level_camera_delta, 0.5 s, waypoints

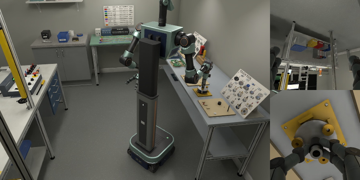R 689 1023 1681, 1 100 1, 31 -1 95, 16, tips 0 -17 145, 12 16 146, -12 16 146. L -50 1083 1784, -59 65 -48, 63 0 -78, 126, tips 0 75 145, 12 -74 147, -12 -74 147. Base. Camera 1964, 0 54 84, 100 1 0

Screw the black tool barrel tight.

R498500502500632501485t500516493i500488495m500489496 L500500500500500500500
